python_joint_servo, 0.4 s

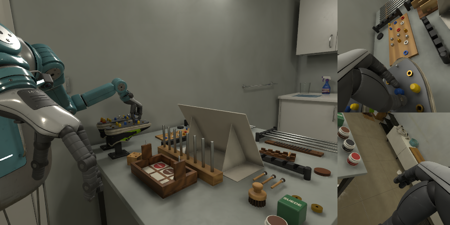R joints 102 16 -98 120 -123 92 -74, 409 -5 274, 0 0 -100, 100 0 0, 96, tips 15 -12 123, 21 106 124, 4 106 125. L joints -42 31 80 102 40 -81 27, 59 728 181, -1 -7 -100, -19 -98 7, 9, tips 15 -30 125, 15 -63 126, 7 -45 65. Torso joints 375. Base. Camera 660 -181 416, -39 90 -18, 92 39 -4
right.servo_j([1.776, 0.272, -1.704, 2.102, -2.138, 1.599, -1.286])
right.gripper.move(0.096)
right.move_thumb(0.015, -0.012, 0.123)
right.move_index(0.021, 0.106, 0.124)
right.move_middle(0.004, 0.106, 0.125)
left.servo_j([-0.729, 0.544, 1.402, 1.772, 0.697, -1.408, 0.472])
left.gripper.move(0.009)
left.move_thumb(0.015, -0.030, 0.125)
left.move_index(0.015, -0.063, 0.126)
left.move_middle(0.007, -0.045, 0.065)
torso.move(0.375)
base.move(0.000, 0.000, 0.000)

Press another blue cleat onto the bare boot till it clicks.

left.servo_j([-0.734, 0.549, 1.413, 1.777, 0.703, -1.421, 0.473])
left.move_thumb(0.015, -0.030, 0.124)
left.move_index(0.015, -0.064, 0.126)
left.move_middle(0.006, -0.043, 0.072)
